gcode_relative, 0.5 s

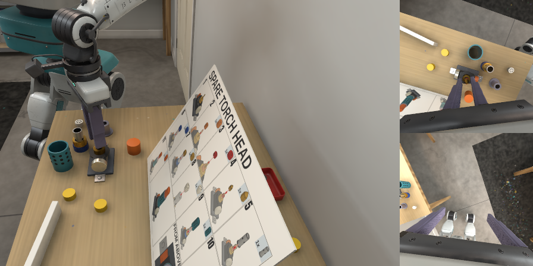R 439 -30 279, 0 0 -100, 0 -100 0, 128. L 438 458 81, 0 0 -100, -58 -81 0, 26. Base. Camera 880 829 547, -75 -21 -63, -32 95 6

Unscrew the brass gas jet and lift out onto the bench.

T2 G91 G1 X0.0 Y0.0 Z0.0 A-0.1 B0.0 C-59.5 S25.8
